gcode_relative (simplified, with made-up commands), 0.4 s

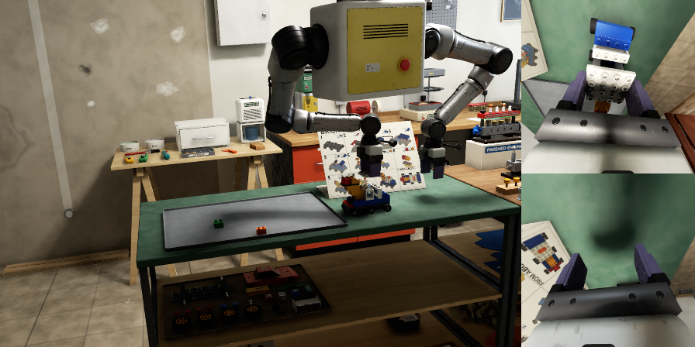R 140 -401 923, 0 0 -100, -98 18 0, 76. L 151 -122 970, 0 0 -100, -98 18 0, 63. Camera -1247 892 1436, 89 -37 -26, -40 -92 -6

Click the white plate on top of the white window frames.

T2 G91 G1 X-1.3 Y-2.7 Z-28.1 A-0.2 B0.5 C0.0 S53.3
